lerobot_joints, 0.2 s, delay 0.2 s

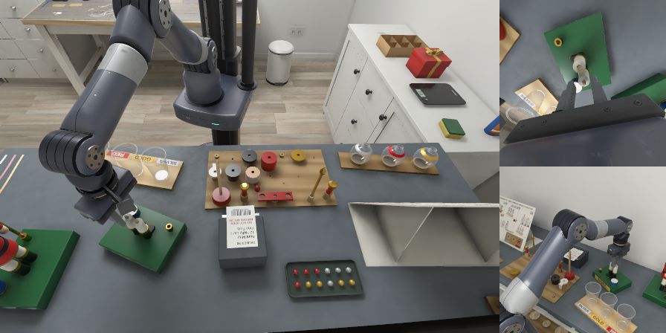R joints -4 54 47 0 79 -80, 660 45 134, -1 0 -100, 99 -11 -1, 30. Torso joints 511. Base. Camera 839 378 667, -59 -13 -79, -25 97 3
{"j1.pos": -4.3, "j2.pos": 54.3, "j3.pos": 46.9, "j4.pos": -0.2, "j5.pos": 79.0, "j6.pos": -79.6, "grip.pos": 27, "t1.pos": 511.4, "forward.pos": 0.0, "left.pos": 0.0, "turn_left.pos": 0.0}

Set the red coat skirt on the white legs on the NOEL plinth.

{"j1.pos": -8.4, "j2.pos": 45.2, "j3.pos": 53.4, "j4.pos": 2.4, "j5.pos": 82.2, "j6.pos": -82.5, "grip.pos": 27, "t1.pos": 511.4, "forward.pos": 0.0, "left.pos": 0.0, "turn_left.pos": 0.0}
